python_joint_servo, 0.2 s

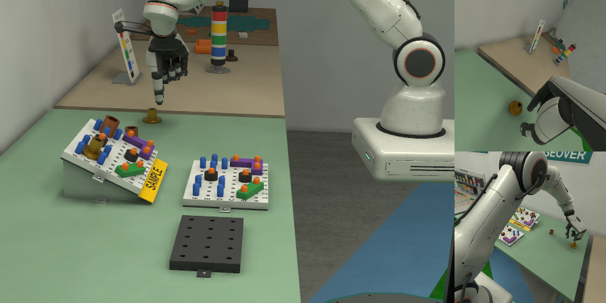R joints 11 40 78 -62 75 78, 698 -255 88, -2 2 -100, -3 -100 -1, 18, tips 21 39 177, 22 94 178, 9 62 105, -14 57 94, -31 56 84. Torso joints 470. Camera 595 1799 591, -4 -95 -31, -100 3 3
arm.servo_j([0.197, 0.690, 1.363, -1.077, 1.303, 1.365])
arm.gripper.move(0.018)
arm.move_thumb(0.021, 0.039, 0.177)
arm.move_index(0.022, 0.094, 0.178)
arm.move_middle(0.009, 0.062, 0.105)
arm.move_ring(-0.014, 0.057, 0.094)
arm.move_little(-0.031, 0.056, 0.084)
torso.move(0.470)

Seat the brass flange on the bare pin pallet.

arm.servo_j([0.239, 0.769, 1.260, -1.083, 1.279, 1.334])
arm.move_thumb(0.021, 0.040, 0.177)
arm.move_middle(0.009, 0.062, 0.106)
arm.move_little(-0.030, 0.056, 0.084)
